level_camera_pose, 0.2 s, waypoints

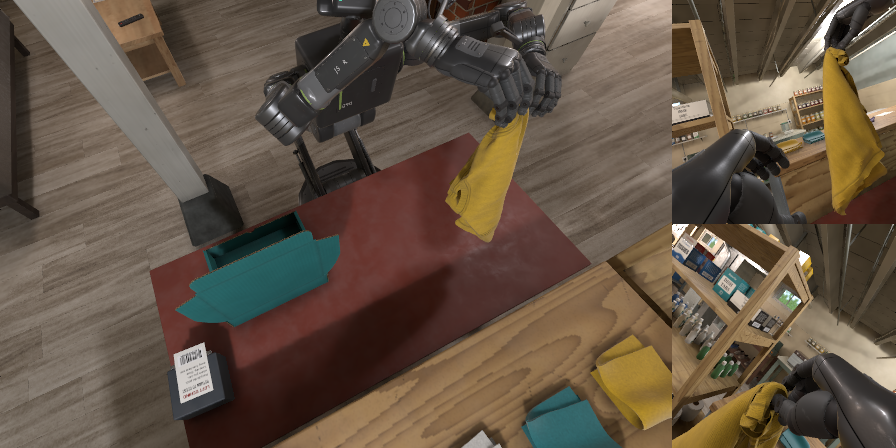R 252 405 422, 46 83 -32, 69 -56 -47, 0, tips 24 57 119, 21 72 125, 6 44 123, -12 55 122, -27 57 110. L 418 601 631, -29 66 -70, -24 65 72, 51, tips 15 -14 124, 21 -80 125, 4 -79 125, -12 -81 122, -27 -83 109. Base. Camera 932, -4 88 48, 100 5 0
R563601356546583468569444453000t500500500i500500500m500500500r500500500l500500500 L604650408471566430476565572051t500500500i500500500m500500500r500500500l500500500 B500500500

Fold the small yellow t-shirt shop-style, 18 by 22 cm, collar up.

R562602357548583472573445460000t496519488i500484496m499493496 Li500501500
